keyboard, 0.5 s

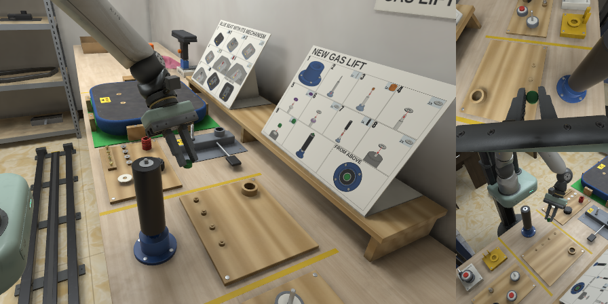R -75 337 545, 43 76 -49, -75 1 -66, 20. Camera 1257, 2 50 86, 100 -4 0

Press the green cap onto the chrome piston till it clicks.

> a41 r80 s66 q1 x19
